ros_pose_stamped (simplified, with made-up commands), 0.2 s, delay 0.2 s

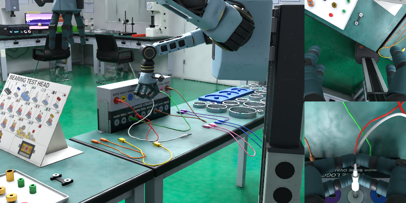R 429 -397 129, 0 -1 -100, 48 88 0, 0, tips 19 -5 108, 19 7 108, -19 11 107, -19 -11 108. L 522 226 442, 0 0 -100, 0 -100 0, 112, tips 19 66 131, 19 -66 131, -19 -66 131, -19 66 131. Base. Camera 69 1251 538, 19 -95 -24, -98 -20 0
right_pose: {position: {x: 0.4285, y: -0.3966, z: 0.1289}, orientation: {x: 0.247, y: 0.969, z: -0.002, w: 0.003}}
right_gripper: {position: 0.0000}
right_thumb: {thumb_x: 0.0186, thumb_y: -0.0046, thumb_z: 0.1078}
right_index: {index_x: 0.0186, index_y: 0.0068, index_z: 0.1078}
right_middle: {middle_x: -0.0186, middle_y: 0.0110, middle_z: 0.1071}
right_ring: {ring_x: -0.0186, ring_y: -0.0107, ring_z: 0.1075}
left_pose: {position: {x: 0.5220, y: 0.2264, z: 0.4423}, orientation: {x: -1.000, y: -0.001, z: 0.001, w: 0.000}}
left_gripper: {position: 0.1117}
left_thumb: {thumb_x: 0.0186, thumb_y: 0.0661, thumb_z: 0.1310}
left_index: {index_x: 0.0186, index_y: -0.0661, index_z: 0.1310}
left_middle: {middle_x: -0.0186, middle_y: -0.0661, middle_z: 0.1310}
left_ring: {ring_x: -0.0186, ring_y: 0.0661, ring_z: 0.1310}
base: {forward: 0.0000, left: 0.0000, turn_left: 0.000}

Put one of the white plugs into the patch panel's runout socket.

right_pose: {position: {x: 0.4394, y: -0.4024, z: 0.1294}, orientation: {x: 0.246, y: 0.969, z: -0.002, w: 0.004}}
right_gripper: {position: 0.0006}
right_thumb: {thumb_x: 0.0186, thumb_y: 0.0060, thumb_z: 0.0982}
right_index: {index_x: 0.0186, index_y: -0.0100, index_z: 0.0921}
right_middle: {middle_x: -0.0186, middle_y: -0.0055, middle_z: 0.0943}
right_ring: {ring_x: -0.0186, ring_y: 0.0055, ring_z: 0.0943}
left_pose: {position: {x: 0.5219, y: 0.2266, z: 0.4423}, orientation: {x: -1.000, y: -0.001, z: 0.001, w: 0.000}}
base: {forward: 0.0002, left: -0.0001, turn_left: 0.000}
